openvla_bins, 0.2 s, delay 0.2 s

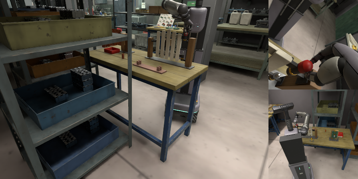R 420 -449 1307, 0 89 46, 83 -25 49, 6, tips 7 26 103, 13 52 105, 6 38 53, -8 35 47. Base. Camera 1273, 1 -89 -46

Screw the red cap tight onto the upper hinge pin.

129 128 128 128 128 128 0 123 127 129 128 127 127 128 128 128 128 128 128 128 128 128
